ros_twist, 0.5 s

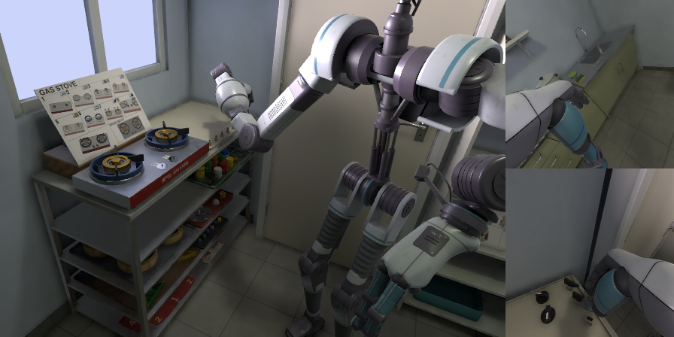R -68 -900 124, -20 -32 -92, -92 39 6, 20, tips 21 38 153, 30 78 155, 6 78 155. L 520 422 291, 0 0 -100, -100 0 0, 119, tips 22 14 152, 30 -130 154, 6 -130 154. Base. Camera 956 575 755, -53 -68 -50, -81 58 7

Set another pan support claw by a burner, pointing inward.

right_twist: {linear: {x: -0.057, y: -0.028, z: -0.065}, angular: {x: 0.00, y: 0.00, z: -0.25}}
right_gripper: {position: 0.019}
right_thumb: {thumb_x: 0.000, thumb_y: 0.000, thumb_z: 0.000}
right_index: {index_x: 0.000, index_y: 0.000, index_z: 0.000}
right_middle: {middle_x: 0.000, middle_y: 0.000, middle_z: 0.000}
left_twist: {linear: {x: 0.000, y: 0.000, z: 0.000}, angular: {x: 0.00, y: 0.00, z: 0.00}}
left_gripper: {position: 0.119}
left_thumb: {thumb_x: 0.000, thumb_y: 0.000, thumb_z: 0.000}
left_index: {index_x: 0.000, index_y: 0.000, index_z: 0.000}
left_middle: {middle_x: 0.000, middle_y: 0.000, middle_z: 0.000}
cmd_vel: {linear: {x: 0.000, y: 0.000}, angular: {z: 0.000}}
